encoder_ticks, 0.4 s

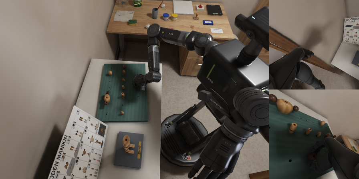R joints 63 65 -99 123 28 -93 129, 356 -353 44, 2 -4 -100, 52 -85 4, 24, tips 15 26 124, 24 65 125, 6 66 125, -10 41 57, -22 41 51. L joints 124 47 -79 99 81 -115 74, 435 263 527, 0 0 -100, -87 -50 0, 96, tips 15 12 123, 21 -106 124, 4 -106 125, -13 -107 122, -28 -104 102. Torso joints 384. Base. Camera 649 271 1050, -22 -51 -83, -91 41 -1
2764,2783,919,3451,2370,985,3513,24,15,26,124,24,65,125,6,66,125,-10,41,57,-22,41,51,3463,2578,1150,3174,2971,735,2887,96,15,12,123,21,-106,124,4,-106,125,-13,-107,122,-28,-104,102,384,0,0,2048

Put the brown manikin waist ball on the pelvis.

2865,2741,954,3489,2453,927,3426,9,17,42,120,22,55,123,6,56,121,-10,43,56,-21,40,52,3463,2578,1150,3174,2971,735,2887,96,15,12,123,21,-106,124,4,-106,125,-13,-107,122,-28,-104,102,384,0,0,2048
